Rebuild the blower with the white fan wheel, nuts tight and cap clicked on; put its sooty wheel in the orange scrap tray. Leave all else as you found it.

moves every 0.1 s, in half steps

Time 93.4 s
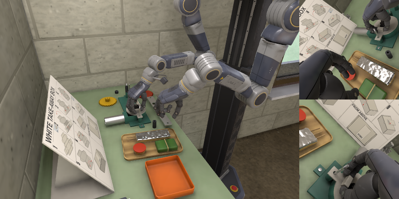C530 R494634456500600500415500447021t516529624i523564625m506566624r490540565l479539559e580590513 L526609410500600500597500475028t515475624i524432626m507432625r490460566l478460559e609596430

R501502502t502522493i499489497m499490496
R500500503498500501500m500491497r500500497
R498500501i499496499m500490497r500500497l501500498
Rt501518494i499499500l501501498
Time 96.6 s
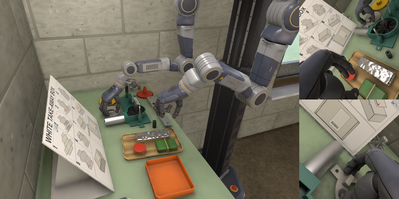C530 R460644465500600500415500447035t516522624i524571625m506575625r490541561l479540556e554597508 L526609410500600500597500475028t515475624i524432626m507432625r490460566l478460559e609596430

Rr500500504l500500503 L501500504t500504500i499496500m500496500
R503492500m501501500r500500502l500500502 L492502519500498500500t500505500
R503482500t500499500r500500502l500500502 L479506536500496500500
R501472502m500498500r500500502 L464510558500494500500i500498500
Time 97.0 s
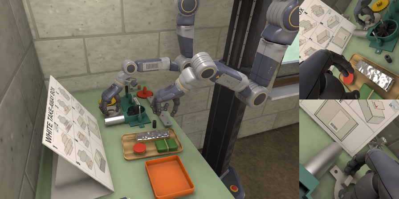C530 R461641465500600500415500447038t515521624i524572625m507576625r490541564l478539559e554597508 L522610415500600500597500477036t515479624i523428626m507428625r490460566l478460559e609596430

R497464502500498500500m500497500r500500502 L453514574500492500500
R485452507500488500500r500499501 L447516583498490501500
R468444511500478500500r500499501 L447516586498490501500
R452456516500472500500 L445516587501490502500
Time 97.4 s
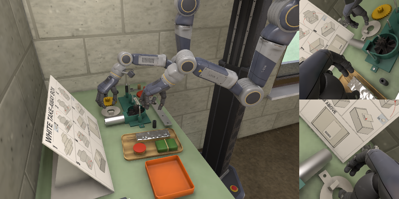C530 R457633466500600500420500440037t515521624i524572625m507573625r490540566l478539559e548597508 L512613431500600499599499483037t515479624i523427626m507428625r490460566l478460559e606596432

R445478517500466500500 L445516587501490502500
R444488515500464500500e418488512 L447516586500490500500
R442488516500466500500 L449514584500490500500
R445490517500466500500 L449514582500490503500
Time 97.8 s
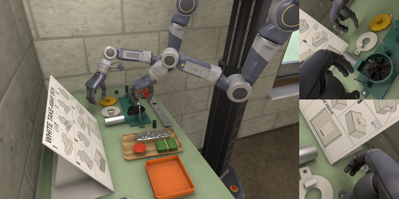C530 R443629470500600500440500420037t515521624i524572625m507573625r490540566l478539559e531595510 L498617452501600500600499492037t515479624i524427626m507428625r490460566l478460559e597593436

R450490513500468500500 L451514578500490503500
R460490510498476501500 L463512561501492502500e465484529
R473492508498482501500 L476508541
R490496503 L491504522500498500500
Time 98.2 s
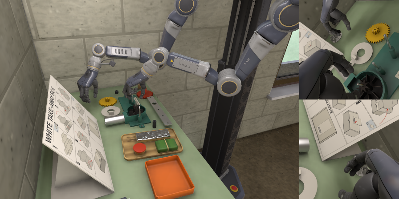C530 R435628472500600499454500411037t515521624i524572625m507573625r490540566l478539559e518590512 L491620463500600500600500496037t515479624i524427626m507428625r490460566l478460559e589590441

R500496500501498502500
hold
L503498498
hold
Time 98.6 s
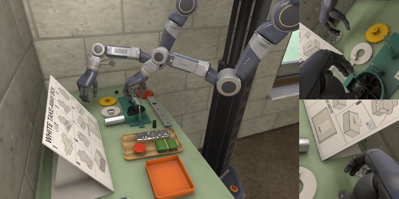C530 R434627472500600500455500411037t515521624i524572625m507573625r490540566l478539559e517590512 L491620464501600500600499497037t515479624i524427626m507428625r490460566l478460559e589589442

hold
R504498502 L504498502
R509498506 L508498504 B502498503
R514498512500502500500 L515498506501502502500 B504495506
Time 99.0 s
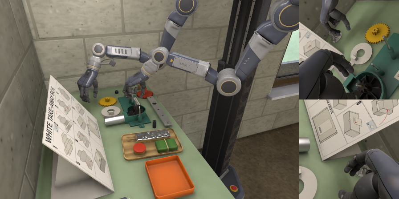C530 R435627472500600500455500411037t515521624i524572625m507573625r490540566l478539559e518590512 L491620464500600500600500497037t515479624i524427626m507428625r490460566l478460559e589589442

R518498517500504500500 L517500509501504502500 B506493509
R520500523500506500500 L518500514500506500500 B507492511
R525500526500506500500 L523500517500506500500 B508490513
R529498528500506500500 L529500518500506500500 B509489514
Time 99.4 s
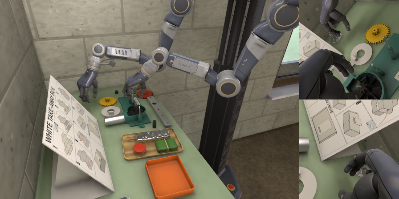C530 R434628472500600500455500411037t515521624i524572625m507573625r490540566l478539559e517592510 L490620464500600500600500496037t515479624i524427626m507428625r490460566l478460559e589591442

R530498530500506500500 L531498517500506500500 B509489515
R529498528500504500500 L528498517500506500500 B509489515
R528498527500504500500 L525498516500506500500 B509490514
R524498525500504500500 L524500515 B508491512
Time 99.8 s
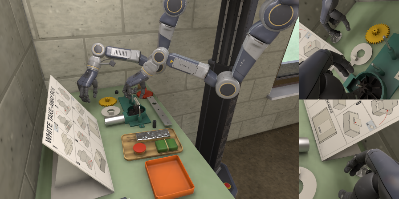C530 R434628472500600499455499411037t515521624i524572625m507573625r490540566l478539559e517595508 L490620464500600500600500496037t515479624i524427626m507428625r490460566l478460559e588592441

R521498521500504500500 L520500513500504500500 B506492510
R519498515502504499500 L517498509 B505494508
R513498510 L512498506500502500500 B503496505
L507498502
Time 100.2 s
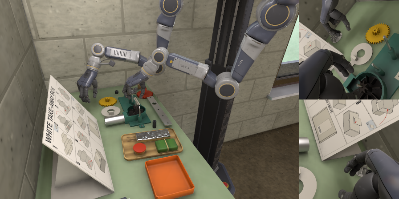C530 R434628472500600500455500411037t515521624i524572625m507573625r490540566l478539559e517595506 L490620464500600500600500497037t515479624i524427626m507428625r490460566l478460559e588593441

hold
hold
R483498491500492500500
R457498480500484500500
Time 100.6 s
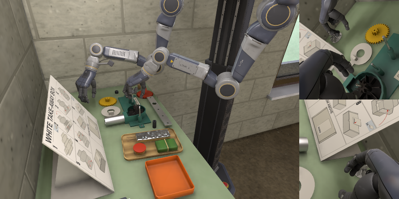C530 R432628471500600500459500409037t515521624i524572625m507573625r490540566l478539559e514595506 L491620464500600500600500497037t515479624i524427626m507428625r490460566l478460559e588593441

R430498468500476500500
R414500460500468500500
R411502452498468501500
R419506446498470501500
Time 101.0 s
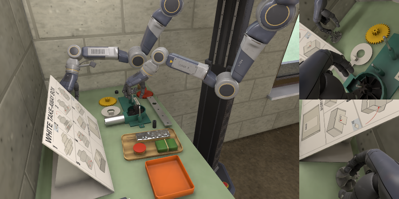C530 R413629462501600500480500402037t515521624i524572625m507573625r490540566l478539559e492585506 L490620464500600500600500497037t515479624i524427626m507428625r490460566l478460559e588593441

R440506450500476503500
R459504463500484503500
R481502479
hold
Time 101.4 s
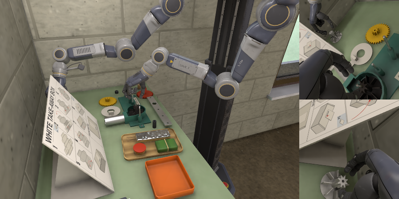C530 R405630455501600500490500401037t515521624i524572625m507573625r490540566l478539559e478574500 L490620464500600500600500497037t515479624i524427626m507428625r490460566l478460559e588593441

hold
hold
L504520499
L506542498500502500500
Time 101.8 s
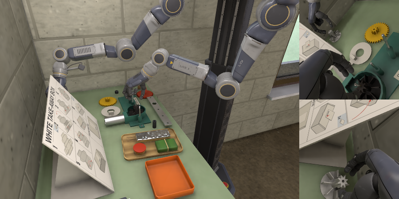C530 R405630455500600500489500401037t515521624i524572625m507573625r490540566l478539559e478574500 L491623464500600500600500496037t515479624i524427626m507428625r490460566l478460559e588593441

L506554498
R503498500 L504554499t500496500i500505500m500504500
L503540500t500488500i500512500m500511500
L503522500t500496500i500503500m500502500r500500499
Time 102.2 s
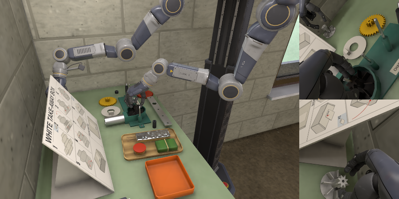C530 R405630455500600500489500401037t515521624i524572625m507573625r490540566l478539559e478574500 L491633464500600500600500496025t515474624i524434626m507434625r490460566l478460559e591594440

L503508500i500503499m500502500r501500500
Lt500499500i500503500m500501500
Lt501493499i500507499m499506499r500500499l501500499
Lt501487497i499508498m499507498r500500497l501500497
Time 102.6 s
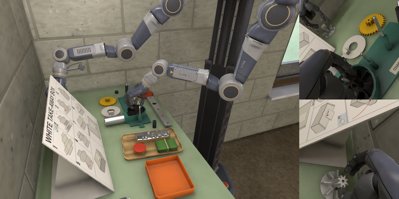C530 R405630455500600500489500401037t515521624i524572625m507573625r490540566l478539559e478574500 L491633464500600500600500496022t515473624i524437626m506436625r490460565l479460559e591594440

Lt501485496i499508497m499507497
Lt501486496i499507498m500506498r500500497
R503498500 L503494500t501486496i499507498m500507498r500500497l500500498
R502506496 L503476500l500500498
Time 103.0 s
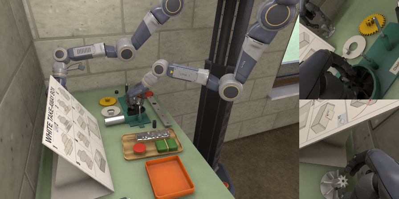C530 R405630455500600500489500401037t515521624i524572625m507573625r490540566l478539559e478574500 L491633464500600500600500496020t515472624i524437625m506436625r491460562l479460556e591594440

R501512492 L503456500r500500497l500500498
R502516493 L502440499r500500497l500499498
R503520498t500503500i500497500m500496500 L503430500
R504518499t500511500i500489500m500488500 L503426500r499499498l500499498
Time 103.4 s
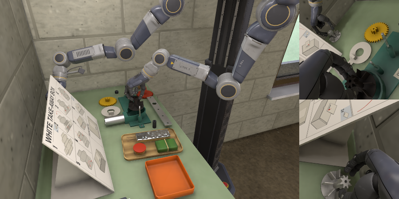C530 R405635454500600500489500401034t515522624i524571625m507571625r490540566l478539559e477574499 L491619464500600500600500496020t515472624i524437625m506436625r491460559l479459553e589594440

R504514499 L505428496
Rt500502500i500499500m499499500 L512442473500498500500
R503500500t501506498i499500499m499499498r500500498l501500499 L522458443500496500500r500499499l500499498
Rt501512496i499497498m499497497r500500497l501500497 L531478419500496500500
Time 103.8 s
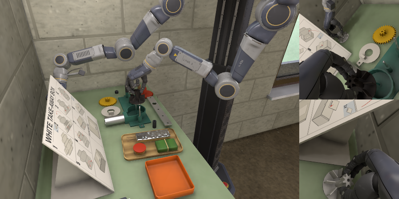C530 R405636454500600500489500401022t515528624i523566625m506566625r490540565l479539559e477573499 L494608456500600500600500498020t515472624i524437625m506436625r490459557l478459552e587593440

Rt501513497i499495499m500494498 L535492408500494500500
Ri499494498m500494498r500500497 L537502404500494500500r500499499
Rr500500497l501500498 L537506404500494500500
Ri500493498m500493498l501500498 L537512404500494500500
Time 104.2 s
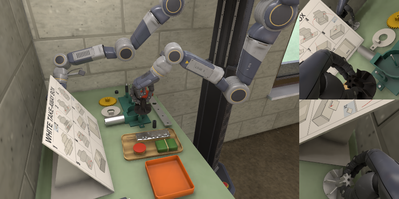C530 R405636454500600500489500401021t515529624i523565624m506565625r490540562l479539556e477573499 L502609435500600500600500502020t515472624i524437625m506436625r490458556l478458551e595595436

Rr500500497l500500498 L536518405499494498500
Ri500494499l500500498 L536522405499494498500
L536524405500494500500
Rt500512497m499494498r500501497l500501498 L537524407500494500500
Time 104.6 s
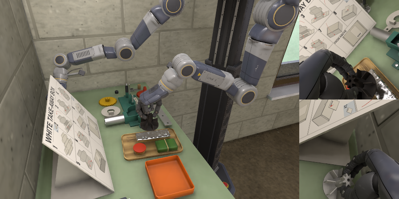C530 R405636454500600500489500401020t515529624i524565625m507564625r490540559l479540553e477573499 L509614414500600500600500507020t515472624i524437625m506436625r490458556l478458551e601596434

L537522407500494500500
L537522407498494501500
L536524405498494501500
Rt501512497r499501499l500501499 L536524405500494500500
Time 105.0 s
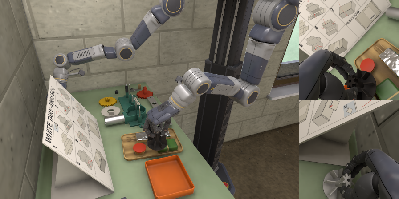C530 R405636454500600500489500401021t515529624i524565625m506564625r490541557l479540552e477573499 L516619393500600500599500511020t515472624i524437625m506436625r490458556l478458551e602597433

L536522405500494500500e476496495
L535522408
Rr500502499 L534522416499496498500
L528516431499494498500
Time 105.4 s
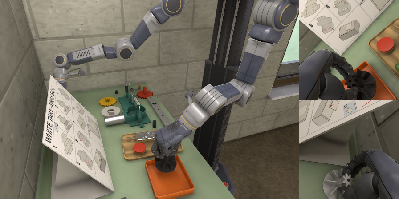C530 R405636454500600500489500401020t515529624i524565625m506564625r490542556l478541551e477573499 L523624374500600500599499515020t515472624i524437625m506436625r490458556l478458551e597596431

L519510453498496501500
L510504477
hold
hold
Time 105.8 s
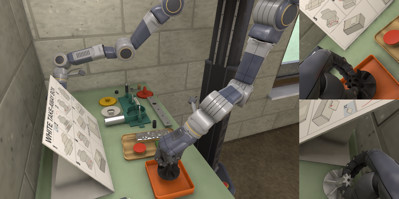C530 R405636454500600500489500401021t515529624i524565625m506564625r490543556l478541551e477573499 L525625369500600500599500516020t515472624i524437625m506436625r490458556l478458551e595595429

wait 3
R504496499
hold
hold
R503498500
hold
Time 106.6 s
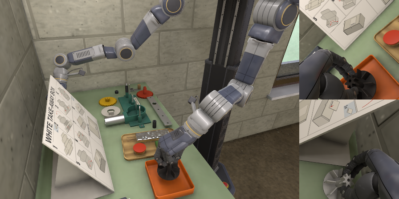C530 R405636454500600500489500401021t515529624i524565625m506564625r490543556l478541551e477573499 L525625369500600500599500516020t515472624i524437625m506436625r490458556l478458551e595595429

R502490499 L504506499
R503480500 L504518499m500508496r500499499
R514466512500502500500 L504528499
R534456535500506500500 L503534500
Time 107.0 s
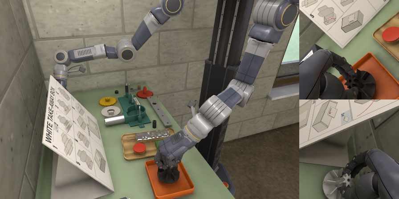C530 R406631455500600500488500401021t515529624i524565625m506564625r490543556l478541551e479575500 L525630369500600500599500516020t515472624i523437625m507436625r490457556l478458551e596596430

R556452550500512500500 L503530500500500500500
R577456555500518500500 L504522502
R590462549500522500500 L503514500t500493499i500503499m499504499
R597464542500522500500 L502508499t500499500i500500501m500501500
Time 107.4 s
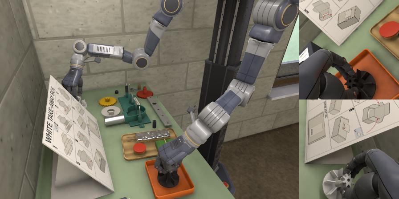C530 R423622466499600500475500403021t515529624i524565625m506564625r490543556l478541551e497588506 L525635369500600500599500516021t515473624i524437625m507436625r490457556l478458551e597596430

R597464532500520500500 L502502499t500501500i500498500m500498500
R599466525500520497500 Lt500502500i500497500m500497500
R602466518500518497500 Lt500503499i500496499m500496499
R601468514502516499500 Lt500506500i500492500m500493500r500501502l500501501
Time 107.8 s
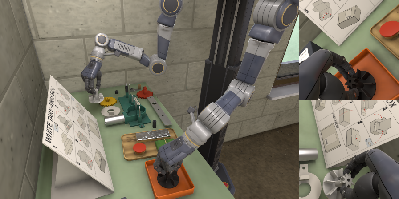C530 R444615471499600500461499408021t515529624i524565625m506564625r490543556l478541551e518596506 L525635369500600500599500516027t515475624i524434625m507433625r490457556l478458551e597596430

R587472512502512499500 Lt500504500r500502506l501502505
R566478510499510498500 Lr500501504l500501504
R539488505499506498500 Lr500503504l501502504
R517496502 Lr500501505l500501504
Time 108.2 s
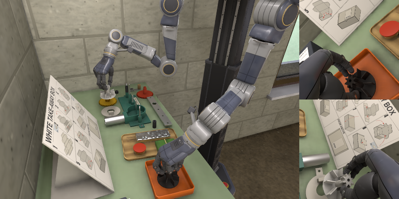C530 R456611473499600500455499411021t515529624i524565625m506564625r490543556l478541551e531597504 L525635369500600500599500516036t515479624i524428625m507428625r490460561l479460555e597596430

hold
Ll500500503
Lr500500502
Lr500500501
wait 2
R501500502
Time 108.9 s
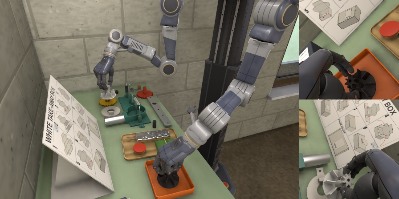C530 R456611473500600500455500410021t515529624i524565625m506564625r490543556l478541551e531597504 L525635369500600500599500516036t515479624i524428625m507428625r490460566l478461559e597596430

hold
hold
hold
L501482502
L502464506t500496500i500504500m499504500
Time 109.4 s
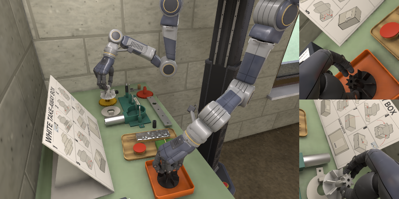C530 R456611473500600500455500410021t515529624i524565625m506564625r490543556l478541551e531597504 L525633369500600500599500516036t515479624i524428625m507428625r490460566l478461559e597596430

L501454527500504500500t501497500i500502500m499501500
L498454554500510500500t501492499i500504499m500503499r500499498l501500499
L499458574500514500500t500499500i500501500m501500500r500500501l500500501
Rt502513496m500495498 L498466587500516500500t500495499i500503499m500503499r500500499l501500500
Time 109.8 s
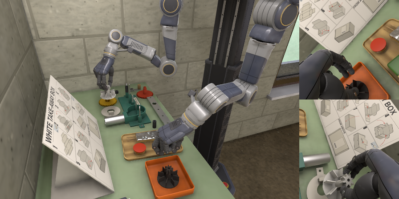C530 R456611473500600500455500410021t515529624i524565625m506564625r490543556l478541551e531597504 L524623381500600499600500508028t515474624i524431625m507430625r490460565l479461559e601596432

L498470592502516499500t500501501i500500501m500501501r500500501l500500501
L498470592503516500500t500497500i500501500m500501500
L498470592501516502500t500502501i500499501m500500501
L496470591500516500500
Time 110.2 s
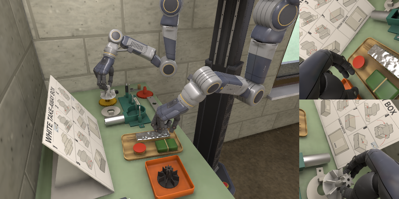C530 R456611473500600500455500410020t516530624i524565625m506565625r490543556l478541551e531597504 L523617402500600500600500496026t515473624i524432626m507431625r490460566l479461560e608597434

L497470588500514500500
L499472581500514500500
L501478564502512499500
L501486544502508499500
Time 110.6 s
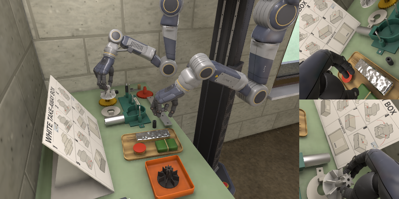C530 R456611473500600500455500410020t516530624i524565625m506565625r490543556l478541551e531597504 L523612417500600500599500486028t515474625i524431626m506431625r490460566l479461560e611597434

L500492523
hold
hold
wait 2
R500498497 L502500499 B499501499
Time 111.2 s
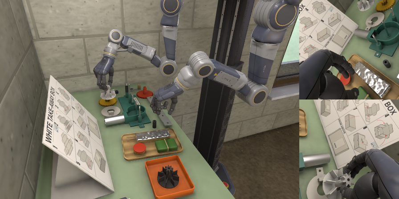C530 R456611473500600500455500410020t516530624i524565625m506565625r490543556l478541551e531597504 L523611419500600500599500486028t515474625i524431626m506431625r490460566l479461560e611597434

R495498494 L499500498500498500500 B498502497
R493498490500498500500 L499498496 B497503494
R493498488500496500500 L498498494501498502500 B497504492
R491498484500496500500 L497500492500496500500 B496506491
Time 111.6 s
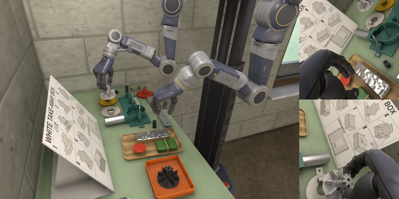C530 R456611473500600500455500410020t516530624i524565625m506565625r490543556l478541551e531597505 L522611419500600500599500485028t515474625i524431626m506431625r490460566l479461560e611597434

R488498481500496500500t501512497i499493498 L496500491498494501500 B495507490
R486498478500496500500 L494498489498494501500 B494508488
R485496477500494503500 L494498489500496500500 B493508487
R482498476500494503500 L492498489500494500500 B493509485
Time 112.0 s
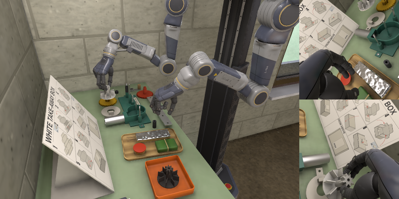C530 R456611473500600500455500410020t515529624i524565625m506565625r490543556l478541551e531596507 L522611419500600500599500486028t515474625i524431626m506431625r490460566l479461560e612597432

R479498473500494500500 L492500489500494500500 B492510484
R477500470500494500500 L492500486500492500500 B491511483
R477498467500492500500 L491498482500492500500 B491511482
R477496467498492501500e462492509 L491498484501492502500 B491512481
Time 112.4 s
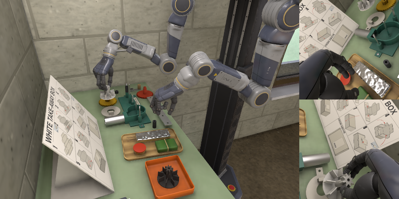C530 R456611473500600500456500410020t515529624i524565625m506565625r490543556l478541551e531595510 L522611419500600500599500486028t515474625i524431626m506431625r490460566l479461560e612597431

R475498464498492501500 L489500486501492502500 B490512480
R475500464500492500500 L489500483498492501500 B490513480
R475498464500492500500 L489498483498492501500 B490513479
R474496462498492501500 L488498481500492500500 B490513479
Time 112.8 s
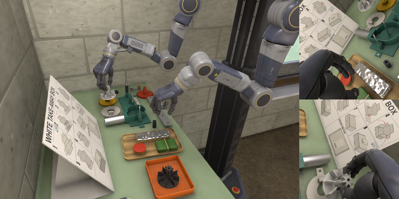C530 R456611473500600500456500410020t515529624i524565625m506565625r490543556l478541551e531593514 L522611419500600500599500486028t515474625i524431626m506431625r490460566l479461560e614597429

R472498461500492503500 L488500481500492500500 B490513479
R472498463501492502500 L488498484500492500500 B490513479
R472498463500492500500 L488498484500492500500 B490513479
R475498464498492501500 L489500483500490500500 B490513480
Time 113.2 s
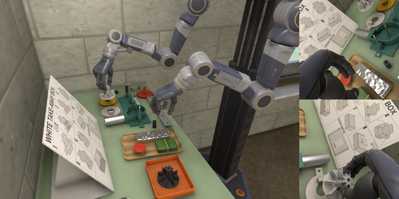C530 R456611472500600500455500411020t515529624i524565625m506565625r490543556l478541551e532590517 L522611419500600500599500486028t515474625i524431626m506431625r490460566l479461560e614596426

R476498465498492501500 L489498483498492501500 B490513480
R477496467500492500500 L491498484498492501500 B490512481
R477496467500492500500 L491500484500492500500 B491511482
R479498469498492501500 L492500486500494500500e486498508 B492511483
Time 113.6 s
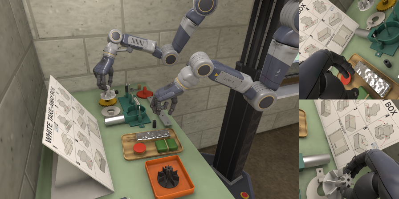C530 R456611472500600500456500410020t515529624i524565625m506565625r490543556l478541551e533586518 L523611419500600500599500486028t515474625i524431626m506431625r490460566l479461560e615596425

R479500473500494503500 L490498487500494500500 B492510484
R481498475501496502500 L492498489500494500500 B493509485
R485496477500494500500 L496498488500494500500 B493508486
R487498480 L496498491501496502500 B494508488
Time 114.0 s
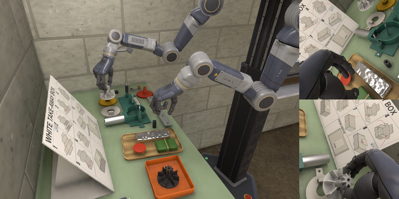C530 R456611472500600500456500410020t515529624i524565625m506565625r490543556l478541551e535583518 L522611419500600500599500486028t515474625i524431626m506431625r490460566l479461560e615596424

R488498481498496501500 L496500491501496502500 B495507490
R491498484 L497500492500496500500 B496505491
R492498489501498502500 L497500492 B496504493
R494498492500498500500 L498498497500498500500 B497503495
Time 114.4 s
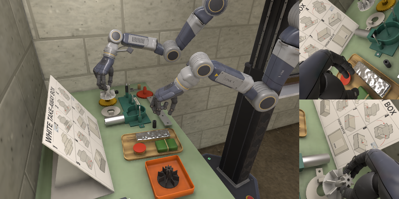C530 R456611472500600500455500411020t515529624i524565625m506565625r490543556l478541551e536581518 L522611419500600500599500486028t515474625i524431626m506431625r490460566l479461560e615595423

R498498494500498500500 L500498497 B499502497
hold
hold
R502498499
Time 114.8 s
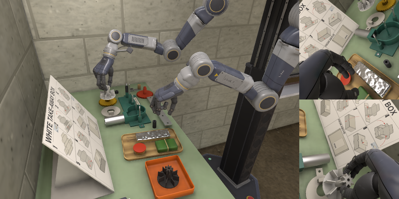C530 R456611472500600500456500410020t515529624i524565625m506565625r490543556l478541551e536580518 L522611418500600500599500486028t515474625i524431626m506431625r490460566l479461560e615595423

Rt500512496
hold
hold
hold
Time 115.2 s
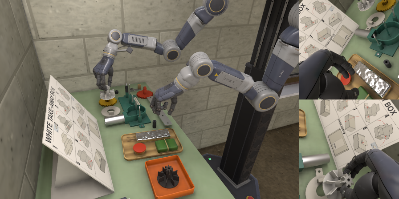C530 R456611472500600500456500410020t515529624i524565625m506565625r490543556l478541551e536580518 L522611419500600500599500486028t515474625i524431626m506431625r490460566l479461560e615595423

R519496495500504500500
R538496491500510500500
R562494486502518499500
R579494482502522499500
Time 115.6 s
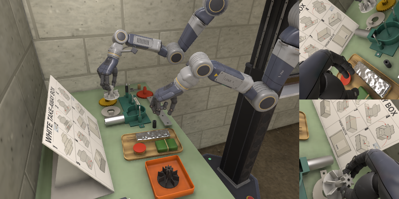C530 R463611470500600500449500414020t515529623i524565625m506565625r490543556l478541551e542585517 L522611419500600500599500486028t515474625i524431626m506431625r490460566l479461560e615595423

R590494479502524499500
R593494480502526499500
R590498479500524497500
R581502481500522497500
